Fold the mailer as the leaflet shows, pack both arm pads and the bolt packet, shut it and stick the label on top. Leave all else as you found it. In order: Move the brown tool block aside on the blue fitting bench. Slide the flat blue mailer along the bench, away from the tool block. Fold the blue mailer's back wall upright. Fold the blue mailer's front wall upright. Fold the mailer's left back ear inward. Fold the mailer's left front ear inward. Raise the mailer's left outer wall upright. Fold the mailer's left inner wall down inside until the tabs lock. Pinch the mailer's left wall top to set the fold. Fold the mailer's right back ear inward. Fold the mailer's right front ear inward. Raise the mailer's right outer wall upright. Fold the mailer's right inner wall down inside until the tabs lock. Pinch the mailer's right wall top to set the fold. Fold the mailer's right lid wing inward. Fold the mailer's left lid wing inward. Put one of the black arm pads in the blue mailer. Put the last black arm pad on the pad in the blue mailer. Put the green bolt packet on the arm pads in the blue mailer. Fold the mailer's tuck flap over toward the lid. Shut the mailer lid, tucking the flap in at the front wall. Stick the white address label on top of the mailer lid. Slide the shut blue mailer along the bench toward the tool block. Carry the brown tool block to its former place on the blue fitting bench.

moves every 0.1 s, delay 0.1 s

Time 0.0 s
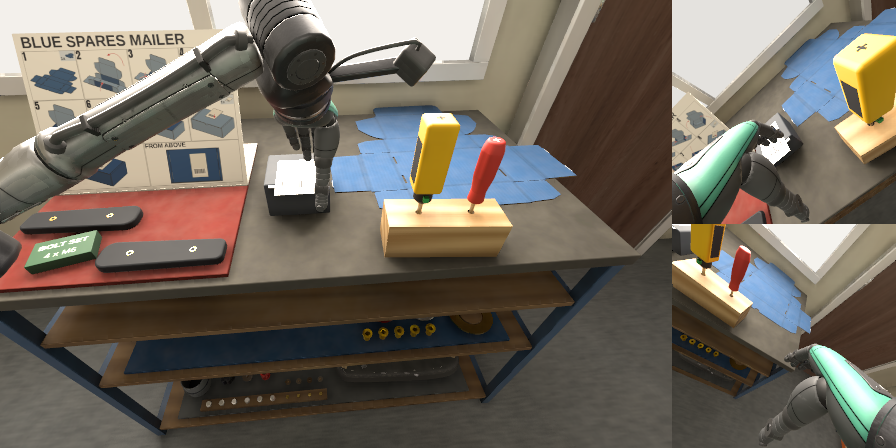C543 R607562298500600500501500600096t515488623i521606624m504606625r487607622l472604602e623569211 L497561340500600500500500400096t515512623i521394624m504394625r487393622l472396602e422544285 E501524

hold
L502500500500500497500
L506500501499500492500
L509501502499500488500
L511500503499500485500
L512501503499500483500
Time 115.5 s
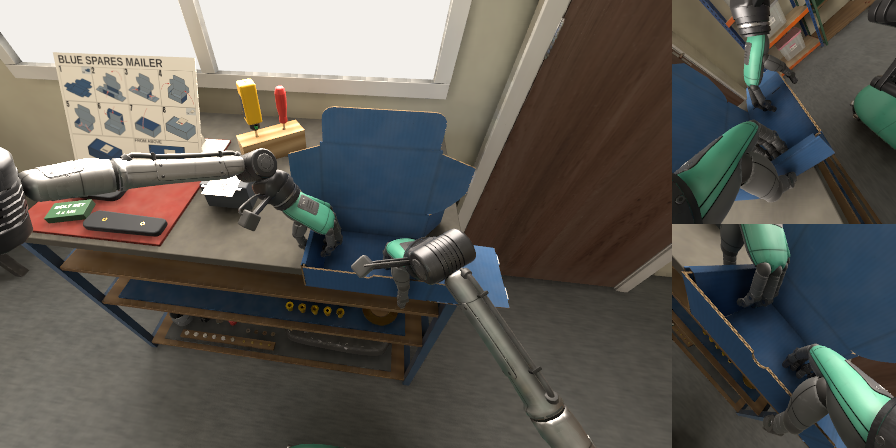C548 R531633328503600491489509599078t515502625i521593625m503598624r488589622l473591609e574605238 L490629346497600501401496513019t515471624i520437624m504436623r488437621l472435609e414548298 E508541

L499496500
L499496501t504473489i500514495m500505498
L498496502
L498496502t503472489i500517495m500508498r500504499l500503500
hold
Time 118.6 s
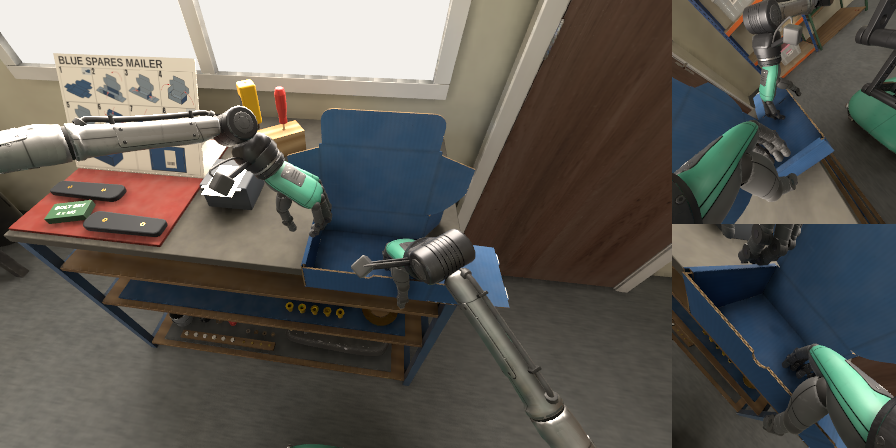C548 R531633328503600491489509599078t515502625i521592625m504598624r488589622l473591609e574605238 L484612347495600502402495518026t515474625i521433625m504433625r488432622l473430609e408540296 E508541

L497515501
L496515502
L494518502
Rt500496500i500503500m500497501r500507500l500506498 L493520502i500499501
L493519502499500502500
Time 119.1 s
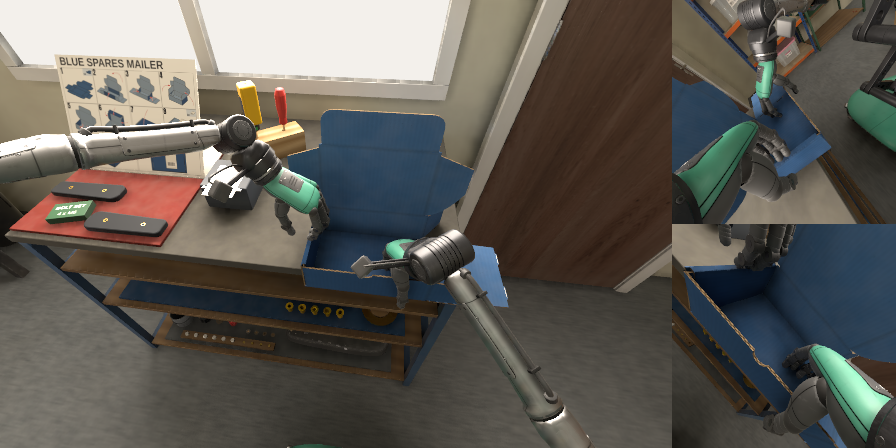C548 R531634329503600491488509599078t515502625i521593625m504599624r488589622l473591609e574605239 L483616348497600502402496519026t515474625i521434624m504433625r488432622l473430609e408542297 E508541

Rt500496500i500504500l500505498 Li500498502m499499501
Ri500504500m500494502 Lm499499501
Ri500505500 L495514502
Rm500493502 L498506501i501498502e502495502
Rm500492502 L500500501m500499501
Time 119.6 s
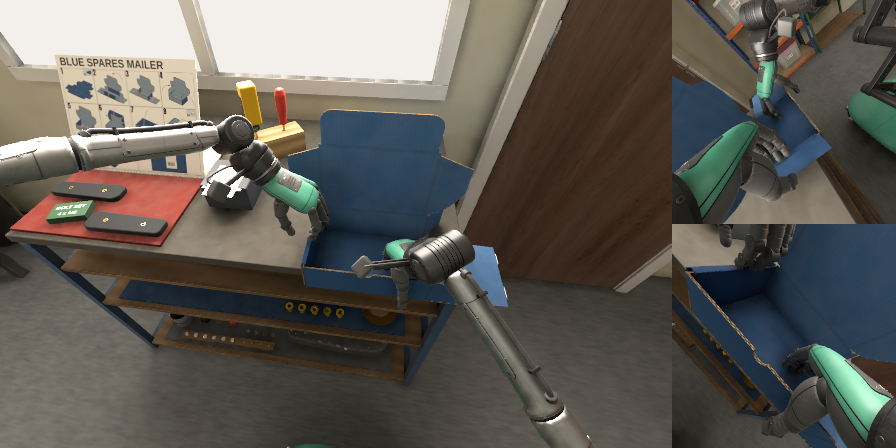C548 R531634329503600491488509599085t515497625i521596626m504599624r488596622l473597606e574605239 L483616348498600501402498519026t515474625i521433625m504433625r488432622l473430609e408543297 E508541

Ri500499500 L502495500
Ri500498500m501494502 L503495499
L503499500i500500499m500501499
Rt500501500 L501507500i499501499
L498512501
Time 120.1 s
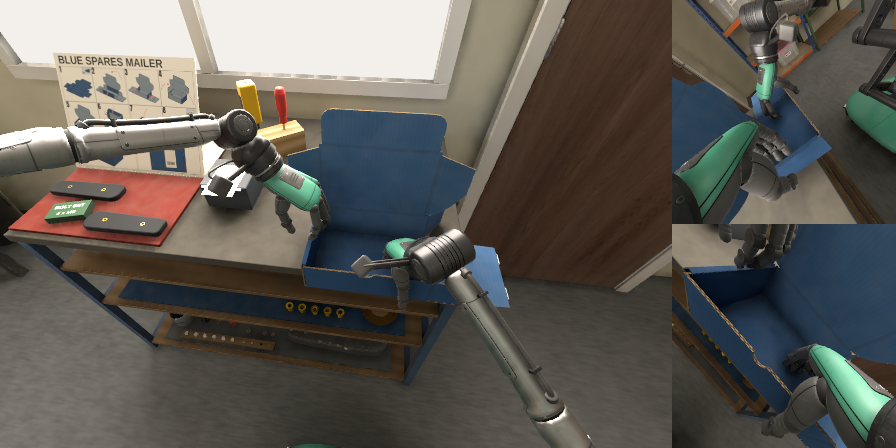C548 R531633329503600491489509599084t515497625i521596625m504597625r488596622l473597606e574605238 L484614347495600501402495519027t515474625i522432626m504432626r488432622l473430609e409540296 E508541

Rm501494502 L496514502
L494516502m500499501
L493517502m500499502
Rm500492501 Lm500498503
Rm500491501
